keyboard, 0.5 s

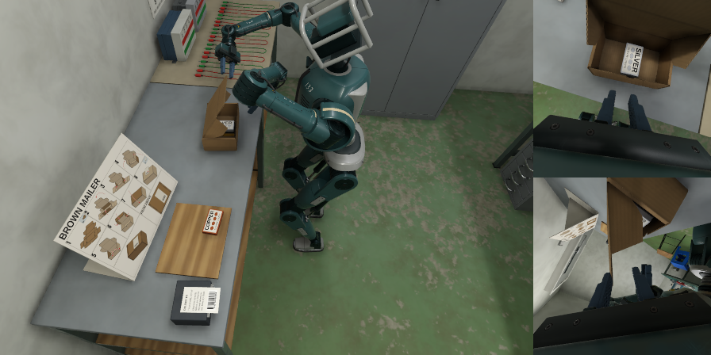R -171 890 1199, 0 33 -94, 72 66 23, 36. L -64 941 1031, -51 86 -1, -1 1 100, 24. Base. Camera 1965, 0 81 58, 100 0 0

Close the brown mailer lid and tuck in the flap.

R> a10 r12 s13 k16 e2 l12
